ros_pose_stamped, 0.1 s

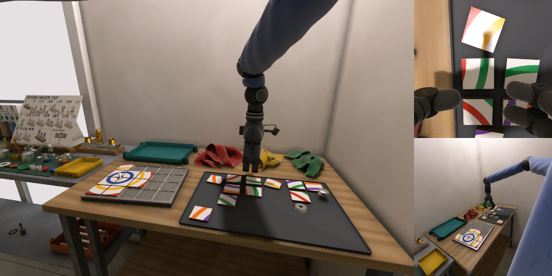R 859 -335 74, 0 1 -100, -95 -32 0, 51, tips 0 -38 161, 15 36 162, -15 36 162. Base. Camera 225 -571 390, 79 54 -29, 56 -83 -1
pose: {position: {x: 0.8592, y: -0.3350, z: 0.0738}, orientation: {x: -0.812, y: 0.584, z: 0.004, w: 0.002}}
gripper: {position: 0.0513}
thumb: {thumb_x: 0.0000, thumb_y: -0.0376, thumb_z: 0.1606}
index: {index_x: 0.0152, index_y: 0.0362, index_z: 0.1622}
middle: {middle_x: -0.0152, middle_y: 0.0362, middle_z: 0.1621}
base: {forward: 0.0000, left: 0.0000, turn_left: 0.000}

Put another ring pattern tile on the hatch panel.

pose: {position: {x: 0.8797, y: -0.3837, z: 0.0545}, orientation: {x: -0.759, y: 0.651, z: -0.002, w: 0.000}}
gripper: {position: 0.0515}
thumb: {thumb_x: 0.0000, thumb_y: -0.0378, thumb_z: 0.1607}
index: {index_x: 0.0152, index_y: 0.0358, index_z: 0.1618}
middle: {middle_x: -0.0152, middle_y: 0.0358, middle_z: 0.1617}
